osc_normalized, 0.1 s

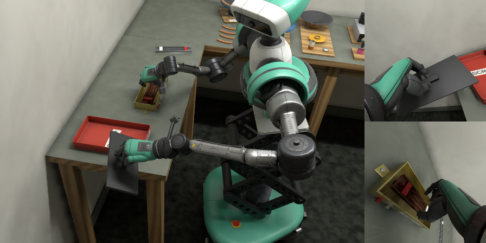R 507 -172 851, -9 -49 -86, 98 -17 -1, 33, tips 15 13 124, 15 80 125, 7 43 74, -10 40 66, -22 39 60. L 550 356 942, 47 -22 -86, -88 -11 -46, 11, tips 16 -33 124, 24 -58 125, 6 -59 125, -10 -43 55, -22 -42 50. Base. Camera 385 1202 1850, -1 -75 -66, -100 -1 3

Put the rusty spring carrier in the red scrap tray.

[-0.003, -0.002, -0.023, 0.000, 0.000, 0.000, 0.31, 0.000, 0.000, 0.000, 0.000, 0.000, 0.000, 0.000, 0.000, 0.000, 0.000, 0.000, 0.000, 0.000, 0.000, 0.000, 0.000, 0.000, 0.000, 0.000, 0.000, 0.000, 1.00, 0.000, 0.000, 0.000, 0.000, 0.000, 0.000, 0.000, 0.000, 0.000, 0.000, 0.000, 0.000, 0.000, 0.000, 0.000, 0.000, 0.000, 0.000]
